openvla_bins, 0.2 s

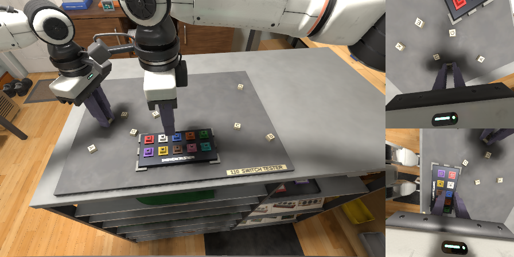R -56 -9 420, 0 61 79, -11 -79 61, 26. L -252 -27 512, 0 62 79, -24 76 -60, 17. Base. Head 0 52. Camera 412, 0 -62 -79

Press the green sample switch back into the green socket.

165 125 130 128 128 128 53 128 128 128 128 128 128 1 128 128 128 128 128
